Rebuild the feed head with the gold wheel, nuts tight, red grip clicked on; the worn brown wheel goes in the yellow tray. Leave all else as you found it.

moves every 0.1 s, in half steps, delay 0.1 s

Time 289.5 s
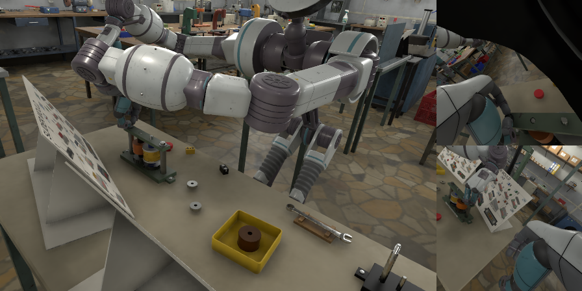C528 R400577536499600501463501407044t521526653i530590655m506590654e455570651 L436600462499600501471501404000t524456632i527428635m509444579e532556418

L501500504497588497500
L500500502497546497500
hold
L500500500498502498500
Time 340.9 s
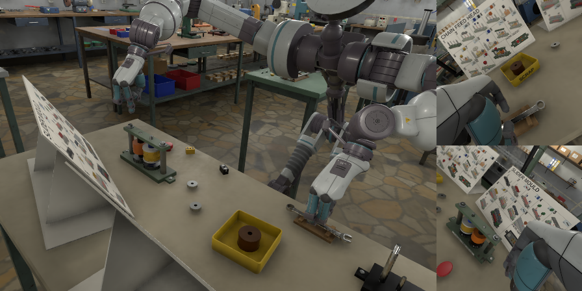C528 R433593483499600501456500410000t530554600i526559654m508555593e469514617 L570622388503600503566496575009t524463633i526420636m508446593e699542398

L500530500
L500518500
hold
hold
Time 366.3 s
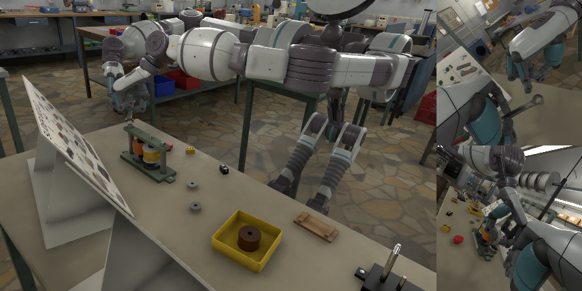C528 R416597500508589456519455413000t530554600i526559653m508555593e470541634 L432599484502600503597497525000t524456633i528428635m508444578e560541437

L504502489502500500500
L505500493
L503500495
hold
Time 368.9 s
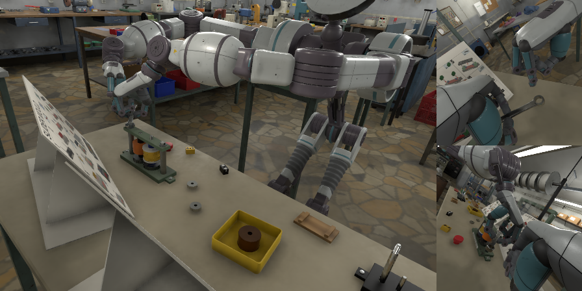C528 R416597500508589456519455413000t530554600i526559653m508555593e470541634 L434601479502600505597497524000t525456633i528428635m508444578e563542434

hold
R505500497504498501500
R512498491507494503500
R523496484511490504500e492490481
R530496481515488503500
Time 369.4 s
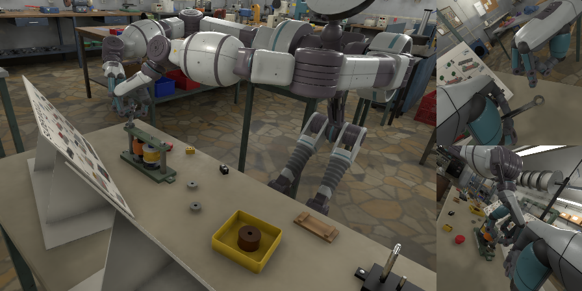C528 R417597500509590458522457412000t530554600i526559653m508555593e470540633 L434601479502600504597497524000t525456633i528428635m508444578e563542434

R533496482513490503500
R532496489509494502500
R526500496506496501500
R518500500 L502500500
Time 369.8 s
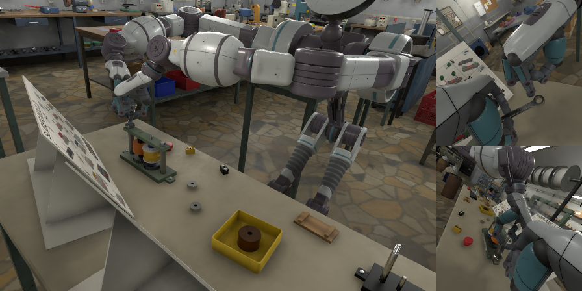C528 R424597497509594467528465411000t530554600i526559653m508555593e469537630 L434601479502600505597497524000t526456633i528428635m508444578e563542434

R517498502500504500500 L504500499500504500500
R517500504500508500500i499501501 L506500499500510500500
R524500507500512500500 L506498501500512500500
R528500508500516500500 L508500500500514500500
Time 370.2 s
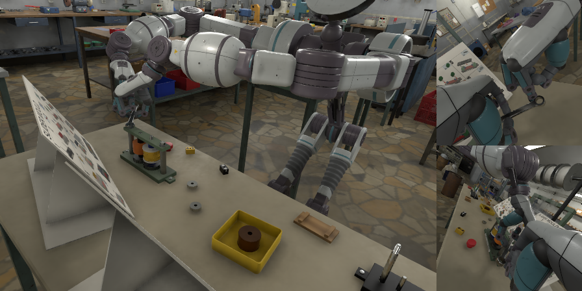C528 R428597497508594468526467409000t530554600i526560654m508555593e471538634 L435601479502600504598497520000t526456633i528428635m508444578e564543432

R536500506500520500500i500499500 L512500499500520500500
R542500505500522500500i500497499 L516498498502528500500
R546498504500522500500i501495499 L518498498502530500500
R546500502500522500500i500498499 L518498498502530500500
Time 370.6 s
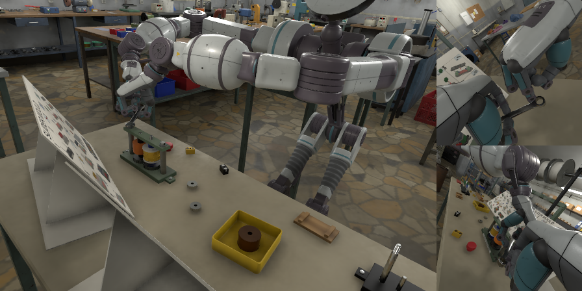C528 R435597499502594467511467406000t530555600i526561654m508555593e475542643 L438601479503600504600497503000t526457633i528429635m508444578e567546428

R545500498500522500500i500497499 L518498496500530500500e513510485
R546500496498522500500 L518500496500530500500e515514484
R546500494498524500500 L517498494502532500500e511518487
R547502491500524500500i500497499 L517498494502532500500
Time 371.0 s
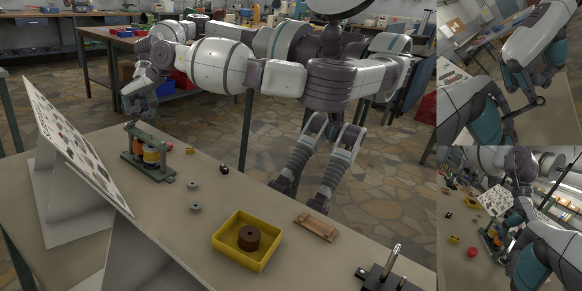C528 R442597498497594467498467406000t530555600i526561654m508555593e478545648 L442601479503600502599497484000t526457633i528429635m508444578e570548426

R546498487500522500500 L517498492502530500500
R546500485500522500500i501496499 L517500492502530500500
R545500484500522500500 L517498492502532500500
R545500480500522500500 L516498490500532500500
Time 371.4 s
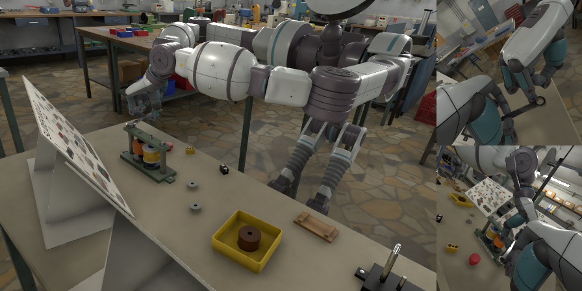C528 R450597496491594468481467408000t530555600i526561654m508555593e479548650 L445601477504600502592497462000t526457633i528429635m508444578e572552423

R544500478500522500500i501496499 L514498491500530500500
R544500476500522500500i501496499 L514498489502530498500e495512505
R543500474500522500500 L514498489502530498500e495510505
R540500470500522500500i501495498 L512498489500532500500t501491496e492512508
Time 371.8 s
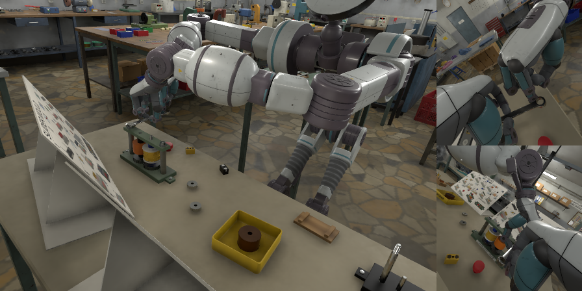C528 R458597492486594470464467413000t530555600i526561654m508555593e476541645 L449601475505600501580497440000t526457633i528429635m508444578e572557423

R538502469500522500500 L511498487500532500500e494512508
R538498467500522502500i501495498 L511498487502532500500
R534500470500520502500i500497499 L509498488502528500500
R530498471498518500500 L508498488500524500500
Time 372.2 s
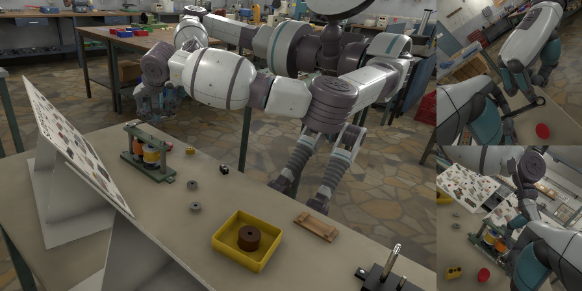C528 R464597486481594472450466420000t530555600i526559653m508555593e472532634 L452601472504600501564498423000t526457633i528429635m508444578e571560424

R523500476500514500500 L506498492500520498500
R518500481500508500500i501496498 L505498495500514498500
R513500487500504502500i501494498 L502498498500508500500
Ri501496499
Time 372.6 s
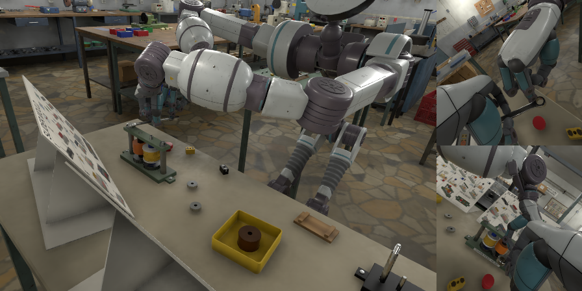C528 R467597482478594473443466426000t530555600i526559653m508555593e469528627 L453601470504600500554498416000t525457633i528429635m508444578e570560426

hold
hold
R512498489500504500500 L502498498500506500500
R515498484500508500500 L503498495500510500500
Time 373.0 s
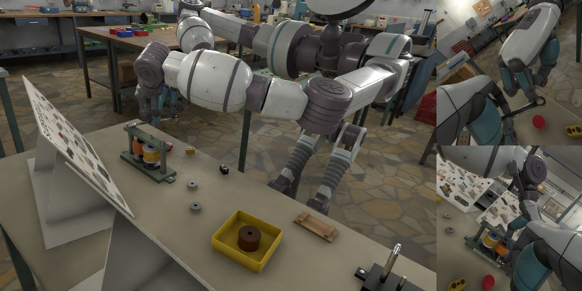C528 R467597482477594474442465426000t530554600i526560654m508555593e469527626 L453601470504600500553498415000t526457633i528429635m508444578e569561426

R513498485 L503498495500508500500
R510498490
hold
hold
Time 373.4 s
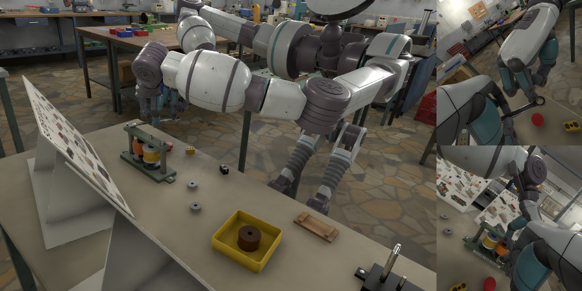C528 R468597481476594475440465428000t530554600i526559654m508555593e468525623 L453601469504600500549498413000t526457633i528429635m508444578e569561427

R511498487500504500500 L502498498502506500500
R514498482500506500500 L503498493502512500500
R513500485500504500500
hold
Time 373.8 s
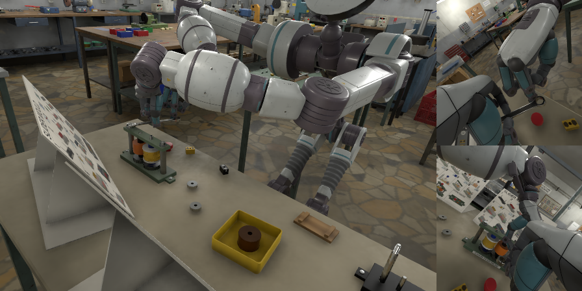C528 R468597479476594475437465430000t530554600i526559654m508555593e467524619 L453601468504600500544498410000t526457633i528429635m508444578e568561428

Ri500496499
hold
R508500492 L502498500500502500500
R509500488500502500500 L503498497500506500500
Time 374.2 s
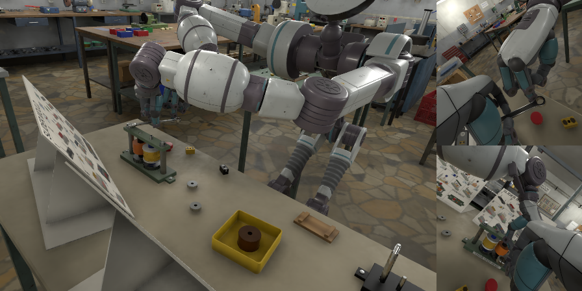C528 R469597479476594475437465431000t530555600i526559653m508555593e467523619 L454601468504600500544498410000t526457633i528429635m508444578e568561428

R512498483500506500500i501495498 L503498495500508500500
R513498485 L501498496500506500500
hold
Ri501495498
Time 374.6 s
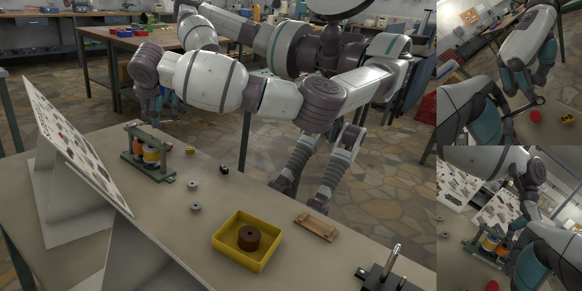C528 R469597477475594476435465433000t530555600i526558653m508555593e466522615 L454601467504600500540498408000t526457633i528429635m508444578e567561429

hold
R508500492500500500500 L502500500500502500500e498488500
R511500487502504500500 L503500495500506500500e495486503
R512498483502506500500i501496498 L503498493500510500500e492488508
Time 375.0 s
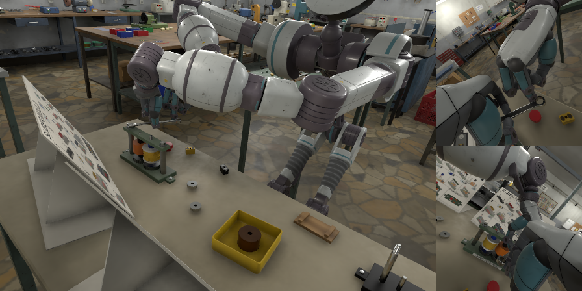C528 R469597477475594476434465433000t530555600i526557653m508555593e466522615 L454601467504600499539498408000t526457633i528429635m508444578e567560429

R513498485500504502500 Lt500491496i501507496e493492506
hold
R508500492500500500500i500498500
Ri500499500
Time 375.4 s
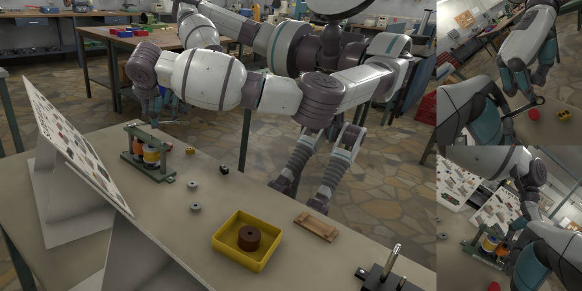C528 R470597476474594477432465436000t530555600i526558653m508555593e466520611 L454601467504600499535498406000t525456633i528429635m508444578e566558429

Ri500497499 L502500498500502500500
R509498486500502500500i501495498 L501500496500506500500
R512498481500506500500 L501500494500508500500e497486505
Ri501494497
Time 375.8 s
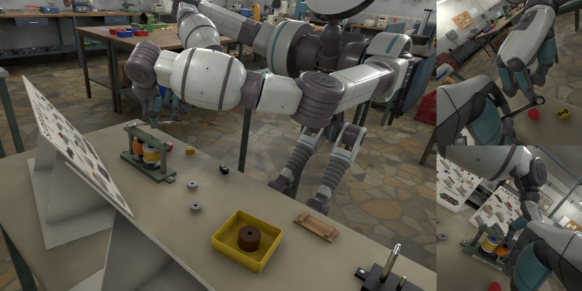C528 R470597475474594477431465437000t530555600i526558653m508555593e465519610 L454601466504600499533497406000t525456633i528429635m508444578e566558430

R509498488i501494497
Ri501493497
Ri501495498
Ri501494498 L502500498
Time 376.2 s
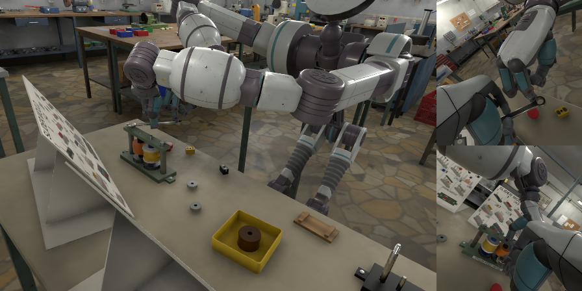C528 R471597474473594478430465438000t530555600i526557652m508555593e465518607 L454601466504600499531497405000t525456633i528429635m508444578e566556430

R511498485500504500500i501493497 L503500495502506500500
R514498480500506500500i502491496 L503500493502510500500e490492510
R512498481502504502500 L503502493500508500500
Ri502491496 Lt500496499i500503499m500500501
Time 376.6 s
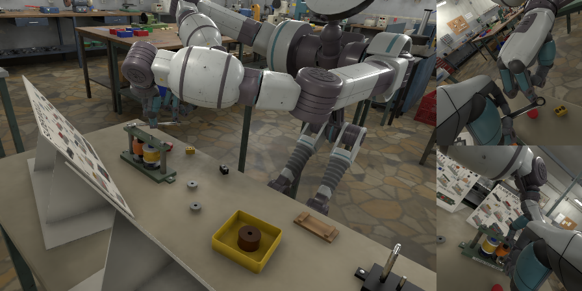C528 R471597473472594479428465440000t530555600i527555652m508555593e465516602 L454601465504600499527498404000t525455632i528429634m508444578e565555431

Ri501491496 Lt500499500i499501500m500501503
Ri501491496 Lm500501505
R510498491i501491496
R511498487500504500500i502490496 L501504496500504500500m500500504e497492503
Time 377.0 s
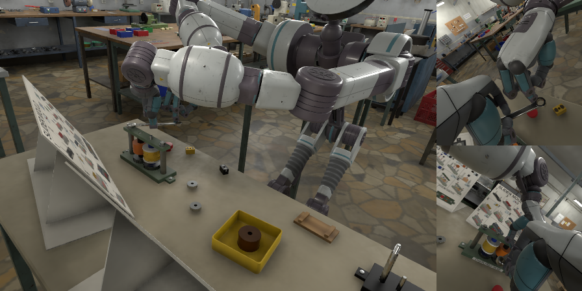C528 R471597473472594479428465440000t530555600i527555652m508555593e465516602 L454601465504600499526498404000t524456632i527429634m508445582e565555431

R512496481500506500500 L503504493500508500500m500500503e493488506
R512496483500504500500i502491496 L503502493e493492506
Ri500493496
R506500490i500495497 L502504498500502500500t501497500i500502500m500500501
